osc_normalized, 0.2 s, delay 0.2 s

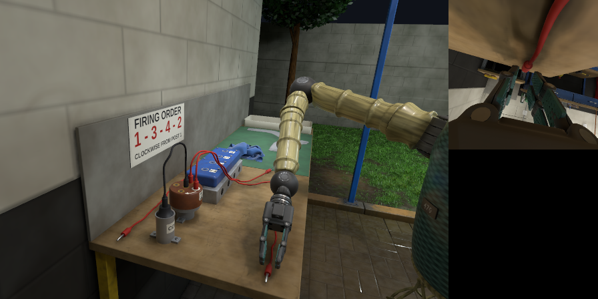R 550 33 45, 13 85 -52, -99 15 0, 28. Camera 597 643 520, 14 -94 -31, -99 -16 5

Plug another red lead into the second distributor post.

[-0.004, 0.000, -0.019, 0.000, 0.000, 0.000, 0.49]
